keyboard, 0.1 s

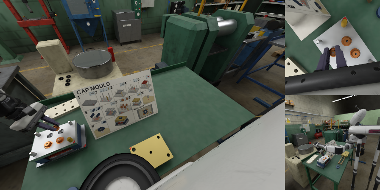R -416 451 219, 40 92 1, 3 0 -100, 16. Base. Head -26 47. Camera 605, 0 73 68, 100 0 0

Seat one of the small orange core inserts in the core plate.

> d1 f6 x16
